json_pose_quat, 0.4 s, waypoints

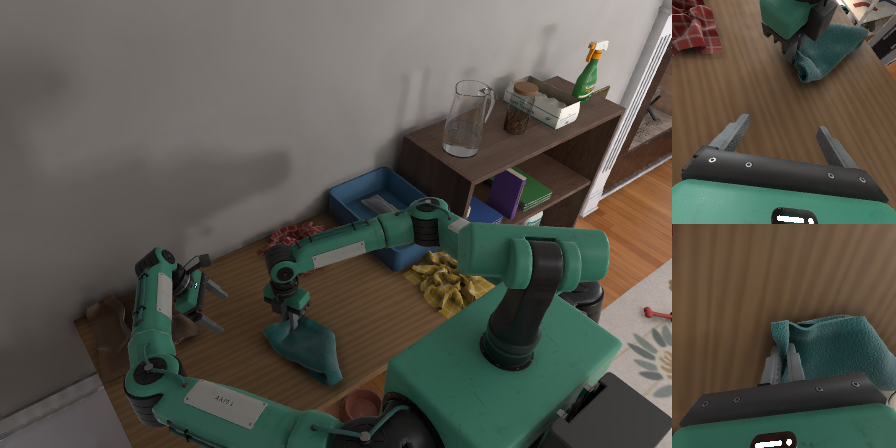R 591 34 21, -10 -4 -99, -93 -36 11, 9. L 694 178 71, -35 -51 -79, -82 58 0, 100. Base. Camera -157 535 1158, 57 -49 -66, -62 -78 4
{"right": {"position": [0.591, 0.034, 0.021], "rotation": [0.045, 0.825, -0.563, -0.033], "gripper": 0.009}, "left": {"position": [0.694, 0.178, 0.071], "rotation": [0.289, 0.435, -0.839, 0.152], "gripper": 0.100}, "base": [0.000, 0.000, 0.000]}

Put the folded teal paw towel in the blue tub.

{"right": {"position": [0.590, 0.033, 0.017], "rotation": [0.049, 0.823, -0.565, -0.035], "gripper": 0.004}}
